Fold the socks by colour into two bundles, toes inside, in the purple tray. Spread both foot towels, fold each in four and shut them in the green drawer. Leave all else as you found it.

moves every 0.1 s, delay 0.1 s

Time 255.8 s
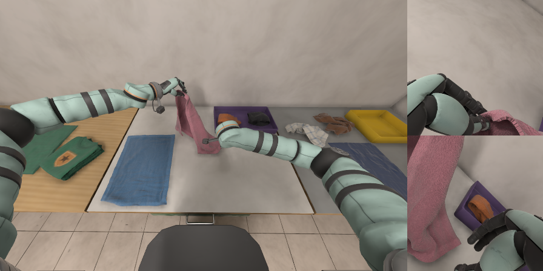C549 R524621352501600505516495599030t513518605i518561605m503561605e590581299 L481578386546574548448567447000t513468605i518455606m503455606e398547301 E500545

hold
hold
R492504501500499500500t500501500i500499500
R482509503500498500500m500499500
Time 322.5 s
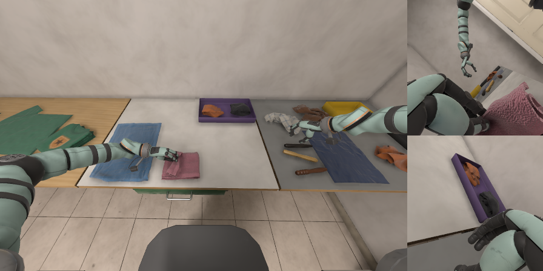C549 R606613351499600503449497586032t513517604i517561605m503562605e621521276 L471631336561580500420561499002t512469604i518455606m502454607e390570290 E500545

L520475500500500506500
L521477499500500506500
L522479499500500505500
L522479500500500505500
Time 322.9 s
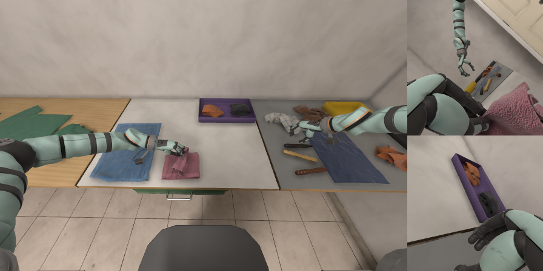C549 R606613351499600503449497586032t513517604i517561605m503562605e621521276 L480622336553585501415553499002t512469604i518455606m502454607e392561294 E500545

L523480499500500505500
L524482499500500506500
L525484500500500506500
L526488500500501505500i496531481
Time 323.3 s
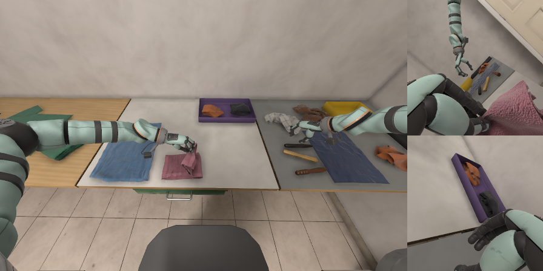C549 R606613351499600503449497586032t513517604i517561605m503562605e621521276 L490614337545589500411545498002t512469604i518456606m502454607e398551301 E500545

L525491499500501505500m502517490
L526495499500500506500
L527499499500500506500
L528501500500500506500
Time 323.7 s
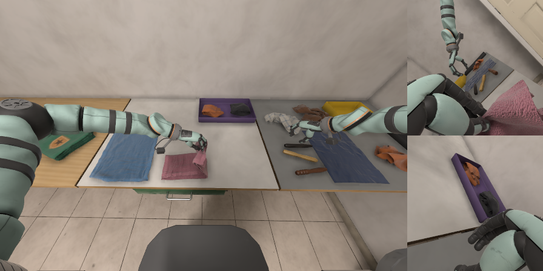C549 R606613351499600503449497586032t513517604i517561605m503562605e621521276 L502613337537593500407537499002t513469604i518456606m503454607e409545308 E500545

L528502500500500507500
L525503499500500506500
L521502499501500505500
L512500499
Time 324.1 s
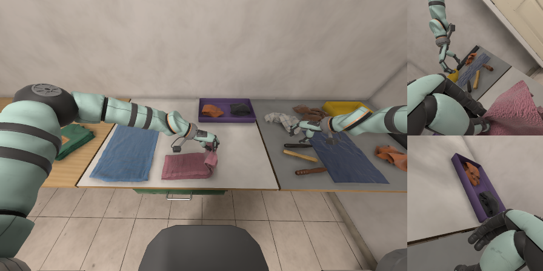C549 R605613351499600503449497586032t513517604i517561605m503562605e620521276 L513615337528596500404528499002t513469605i518456606m503454606e423540312 E500545

L503499498500499501500
R498497499
L498498499
hold
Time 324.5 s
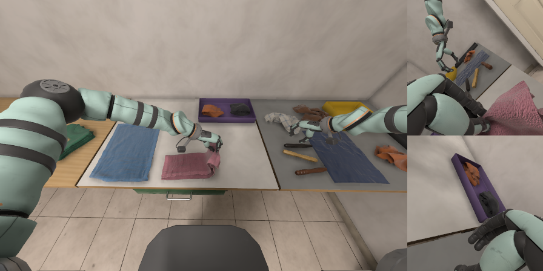C549 R605613351499600503449497586032t513517604i517561605m503562605e621521276 L514615337528596500404528498002t513469605i518456606m503454606e425539313 E500545

hold
hold
hold
hold
L490499498500500498500
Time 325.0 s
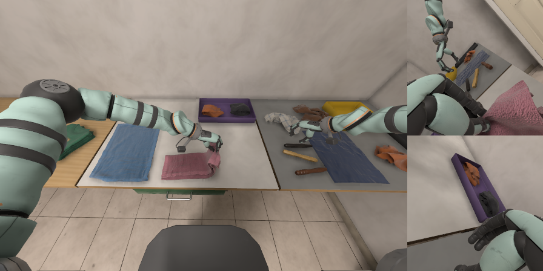C549 R605613351498600503449497586032t513517604i517561605m503562605e620521276 L514615337528596500404528498002t513469605i518456606m503454606e424539313 E500545

L482499498500500496500
L476499499500500494500
L474498499500500493500
L474499498500500493500
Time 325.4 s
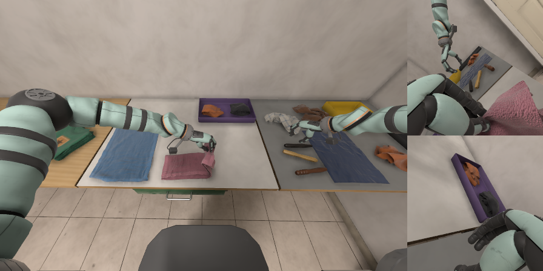C549 R605613351498600503449497586032t513517604i517561605m503562605e620521276 L506615337535594500406535498002t513469604i518456606m503454606e413545309 E500545

L475499498500501494500
L476500499500501494500
L477502499500500495500
L477504499500500495500
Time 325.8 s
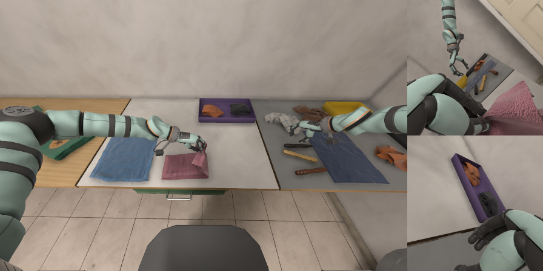C549 R606613351498600503449497586032t513517604i517561605m503562605e621521276 L495616337543590500410543499002t513469604i518456606m503454607e402551303 E500545

L477505498500500495500
L477507498500500495500
L478509499500500496500
L479509500501500496500
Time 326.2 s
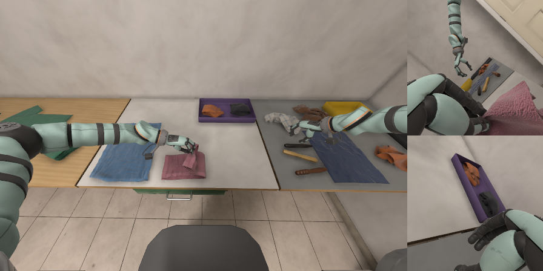C549 R606613351499600503449497586032t513517604i517561605m503562605e621521276 L486619337549587500413549499002t513469604i518456606m503454607e395558298 E500545

L480510499501500495500
L480511499500500495500
L480512499500500495500
L481514499500500496500
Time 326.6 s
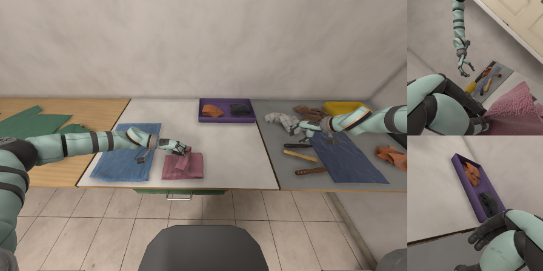C549 R606613351499600503449497586032t513517604i517561605m503562605e621521276 L477624337556583500417556499002t513469604i518456606m503453607e391564293 E500545

L482516499500500496500
L483517499500500495500
L485517498500500495500
L487517498500500496500
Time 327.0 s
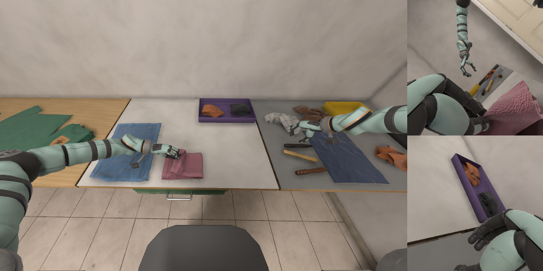C549 R606613351499600503449497586032t513517604i517561605m503562605e621521276 L470632337561579500421561499002t513469604i518456606m503453607e391571289 E500545

L488516499500500496500
L490515499500500495500
L492513499500500496500
L495507499501499498500
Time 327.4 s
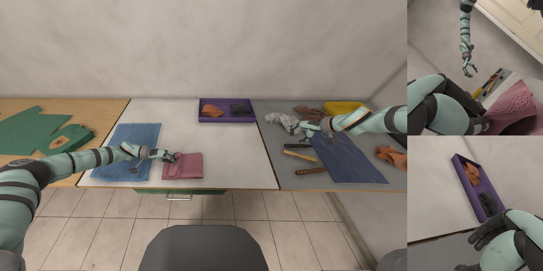C549 R606613351499600503449497586032t513517604i517561605m503562605e621521276 L465639337567575500425566499002t513469604i518456606m503453607e393578288 E500545

hold
L499499498500500500500
hold
hold
L500498500t506461476i496530482
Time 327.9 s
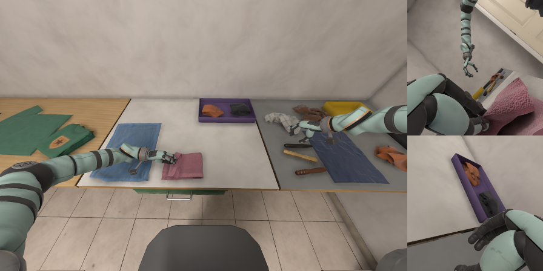C549 R606613351499600503449497586032t513517604i517561605m503562605e621521276 L465640337567574501426567499002t513469604i518456606m503453607e393579288 E500545

L500497500t504472485i498520489m501509493
L499497499t501497498i499496500m500493498
Lt500516500i500482499m500486498
L499497499t500520501i500479499m500482499
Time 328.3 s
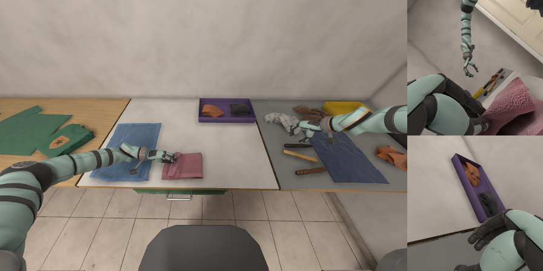C549 R606613351499600503449497586032t513517604i517561605m503562605e621521276 L465640337567574501426567499009t512470604i518450606m503447605e393578288 E500545

Lt501522500i500480497
L500497499t500511500i500491499m500493500
L500496498t500503500i500498500
L499496499t500499500i500502501
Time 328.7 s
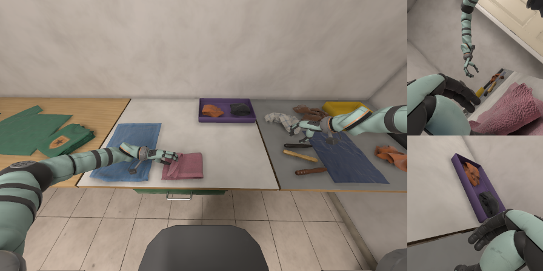C549 R606613351499600503449497586032t513517604i517561605m503562605e621521276 L465639337567574501426567499043t513489604i518433605m503434605e392578288 E500545

L498495499t500498500
L495494499500500501500
L492492499500500503500
L490489499500500504500
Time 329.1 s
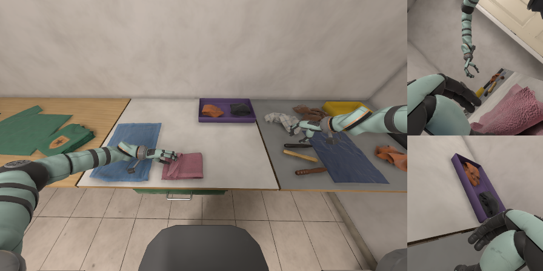C549 R606613351499600503449497586032t513517604i517561605m503562605e621521276 L463637337565576501424565499040t513487604i518435605m503434605e390575287 E500545

L491487499500500505500
L494487498500500507500
L497485499500500509500
L499484499500499510500
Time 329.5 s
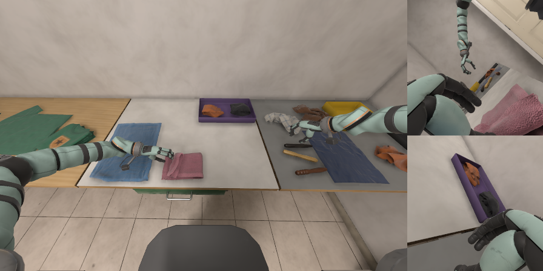C549 R606613351499600503449497586032t513517604i517561605m503562605e621521276 L460631337557582501418557499040t513487604i518435605m503434605e387567287 E500545

L500484499499498511500
L501484499499498510500
L500486499500499508500
L499492499500499505500
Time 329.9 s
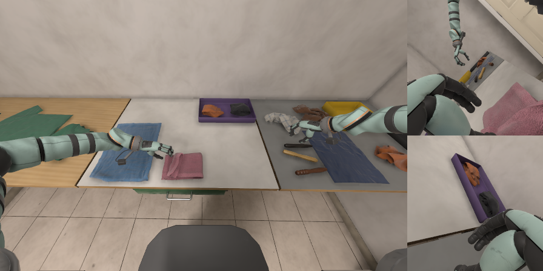C549 R606613351499600503449497586032t513517604i517561605m503562605e621521276 L459626337544590502410544496040t513487604i518435605m503434605e385557288 E500545

hold
hold
L503499500500501504500t500503500i500497500m500497500
L507499500500501508500t500509500i500491500m500492500
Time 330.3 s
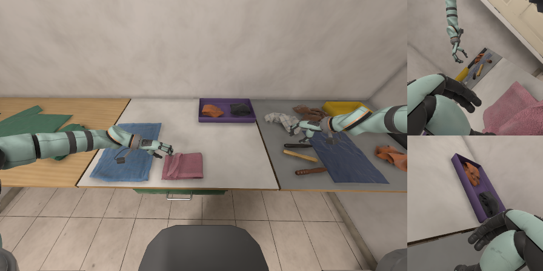C549 R606613351499600503449497586032t513517604i517561605m503562605e621521276 L460625337540592502408540496041t513487604i518434605m503434605e385555289 E500545

L509499500499501510500t500511500i500489500m500490500
L510499500499501511500i500492500
L511499500500501513500
L511499500500501514500
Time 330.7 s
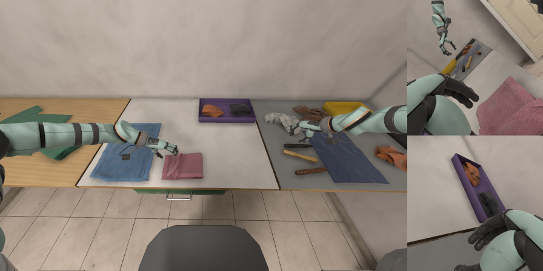C549 R606613351499600503449497586032t513517604i517561605m503562605e621521276 L464626337524597501403524497061t513497604i518424605m503424605e390547295 E500545

L511499501499501514500
L512499501499501514500
L512500501500501515500
L511501500500501515500
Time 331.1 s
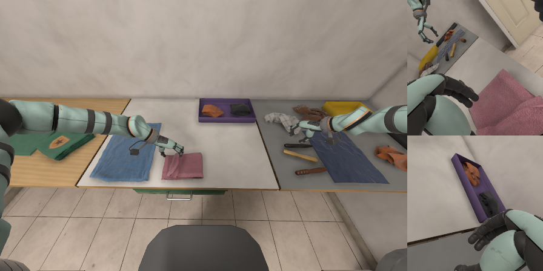C549 R606613351499600503449497586032t513517604i517561605m503562605e621521276 L468627338502600499400502498061t513498604i518424605m503424605e402537303 E500545

L509501500500501515500
L508502500500501516500
L508506500500500517500
L508511501500500518500
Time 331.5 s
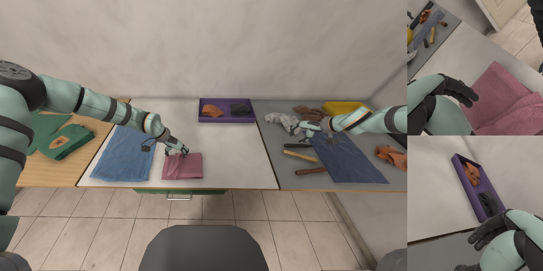C549 R606613351499600503449497586032t513517604i517561605m503562605e621521276 L471629338478598499403478499061t513498604i518424605m503424605e421526310 E500545

L506515501500500516500
L504517500500500513500
L501516499500500508500
L499514499500500504500
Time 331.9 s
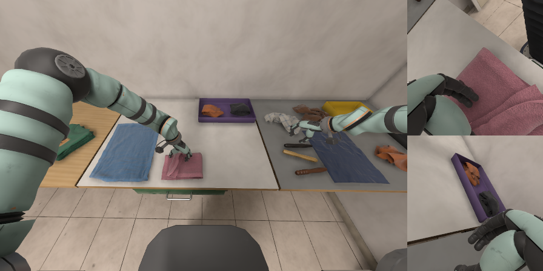C549 R605613351498600503449497586032t513517604i517561605m503562605e620521276 L473636339459591499409459499061t513498604i518424605m503424605e438527313 E500545

L497512498
L496510498
hold
L499500499
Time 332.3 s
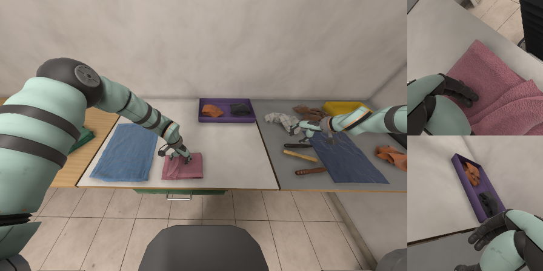C549 R605613351499600503449497586032t513517604i517561605m503562605e621521276 L472641339458591499409458499062t513498604i518424605m503424605e440530314 E500545

hold
hold
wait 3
L499499498
hold
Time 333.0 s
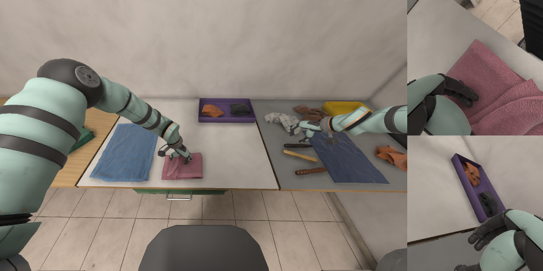C549 R605613351499600503449497586032t513517604i517561605m503562605e620521276 L472641339458591499409458499062t513498604i518424605m503424605e440530314 E500545

L499499499
hold
hold
L495499499
L491499499
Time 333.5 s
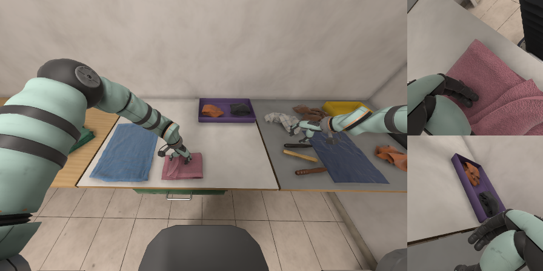C549 R605613351498600503449497586032t513517604i517561605m503562605e620521276 L472641339458591499409458499062t513498604i518424605m503424605e439530314 E500545

L488499498
L487499498
L487499499
L486499499
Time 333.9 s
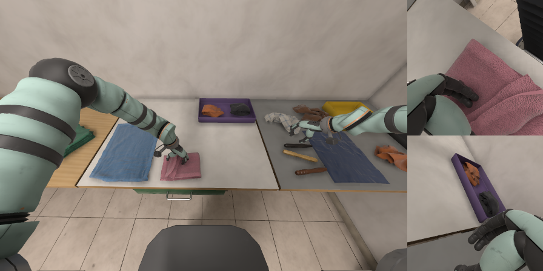C549 R605613351498600503449497586032t513517604i517561605m503562605e620521276 L467641339458591499409458499062t513498604i518424605m503424605e435530313 E500545

L485499498
L485498499
L486498499
L486499499
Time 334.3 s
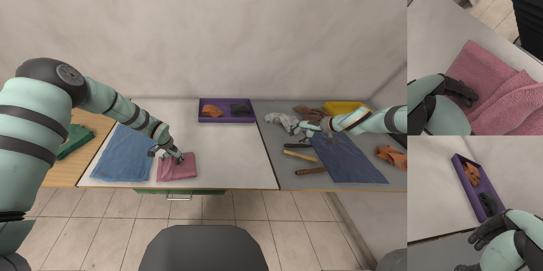C549 R605613351498600503449497586032t513517604i517561605m503562605e620521276 L461641339458591499409458499062t513498604i518424605m503424605e431530313 E500545

L486499499
L486499498
L486498498
L486498499
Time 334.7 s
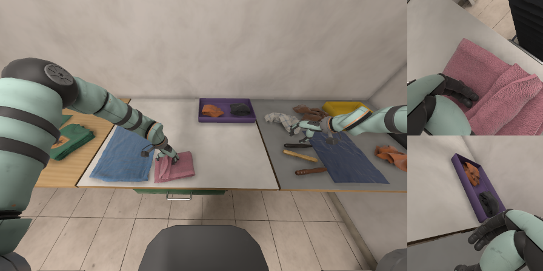C549 R605613351498600503449497586032t513517604i517561605m503562605e620521276 L455641338458591499409458499062t513498604i518424605m503424605e426529312 E500545

L486498499
L486498499
L487497499
L487496498e486502496
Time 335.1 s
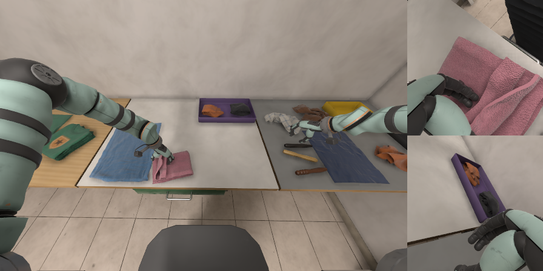C549 R606613351498600503449497586032t513517604i517561605m503562605e621521276 L449640339458591499409458499062t513498604i518424605m503424605e422529310 E500545

L487490499500499498500e478499492
L487484500500498496500e473498489
L488480500500498495500e470497486
L489480500501498494500e470500485
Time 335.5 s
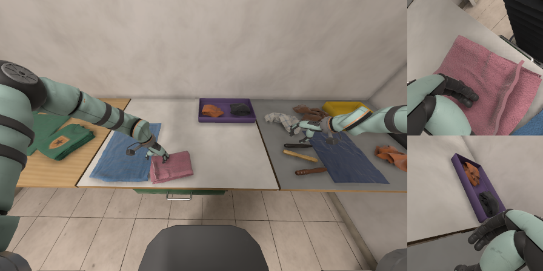C549 R606613351498600503449497586032t513517604i517561605m503562605e621521276 L444636339462592498408462497062t513498604i518424605m503424605e410528306 E500545

L493487500
L497495499
hold
hold
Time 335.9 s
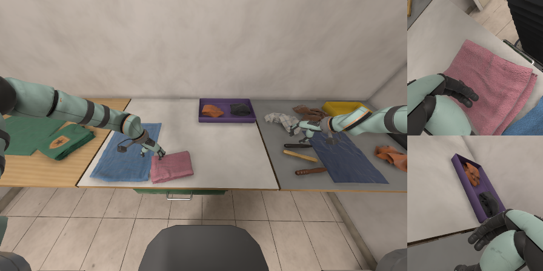C549 R606613351499600503449497586032t513517604i517561605m503562605e621521277 L442632339466594498406466496062t513498604i518424605m503424605e406528303 E500545

hold
hold
L508500498500497496500
L518502498500495492500
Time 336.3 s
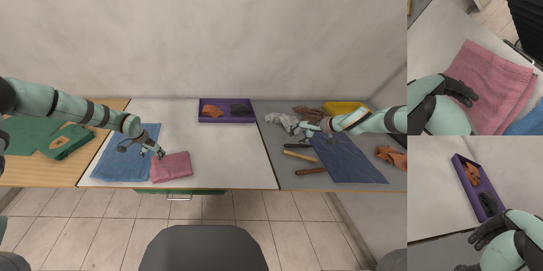C549 R606613351499600503449497586032t513517604i517561605m503562605e621521276 L443632339466594498406466495062t513498604i518424605m503424605e405528303 E500545

L523503499501494489500
L525504499502494488500
L523505498502494489500
L521506497502494489500
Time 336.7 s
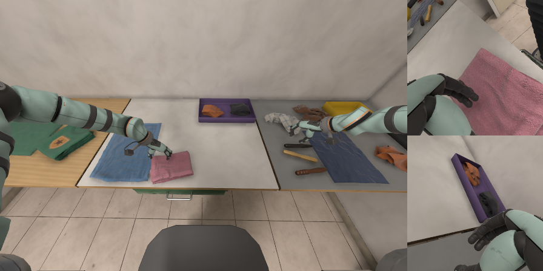C549 R606613351499600503449497586032t513517604i517561605m503562605e621521276 L454634339482598497403482486062t513498604i518424605m503424605e404534303 E500545

L518509497502494490500
L514513498502495491500
L510516498502497492500
L507516498502498494500
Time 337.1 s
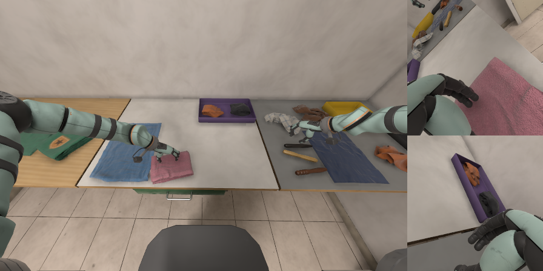C549 R606613351499600503449497586032t513517604i517561605m503562605e621521276 L462639338496600498403496478062t513498604i518424605m503424605e401544303 E500545

L503513498501498497500
L500511498
L500508498
L500507499
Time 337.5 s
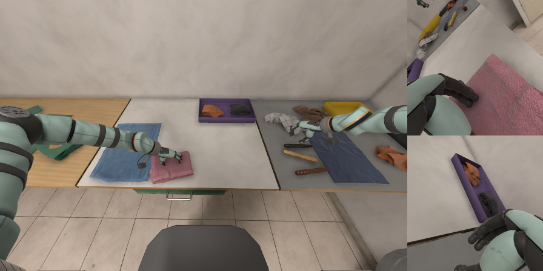C549 R606613351499600503449497586032t513517604i517561605m503562605e621521276 L463646338500600499403500476062t513498604i518424605m503424605e401550303 E500545

hold
hold
hold
L504502499500502500500i500499500
